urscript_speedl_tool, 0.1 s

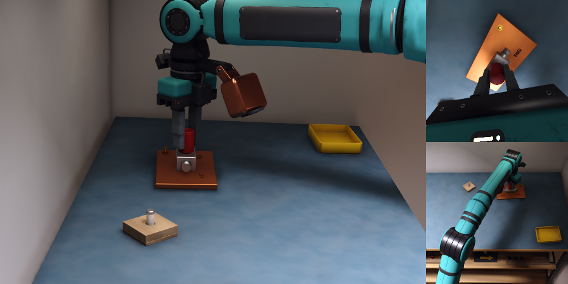R -34 414 1248, 0 100 0, 66 0 75, 29. Camera 1278, 1 32 95, 100 -4 0

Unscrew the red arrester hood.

speedl(in_tool([0.000, 0.000, 0.000, 0.00, 0.00, 0.00]), a=5)
rq_move(163)
